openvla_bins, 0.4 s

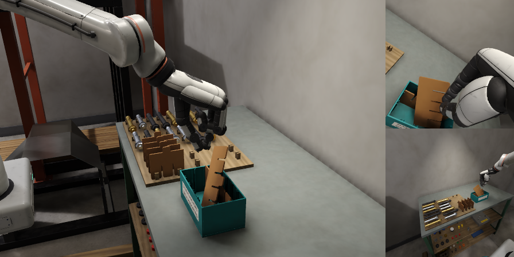R 25 34 824, 9 91 42, 96 -18 19, 0, tips 21 56 176, 23 74 178, 9 62 96, -15 59 86, -30 57 78. Base. Camera 553, -3 -92 -40

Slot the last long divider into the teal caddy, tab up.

142 139 108 147 127 165 43 128 110 129 126 148 129 128 127 134 128 128 133 127 128 131 128 128 128
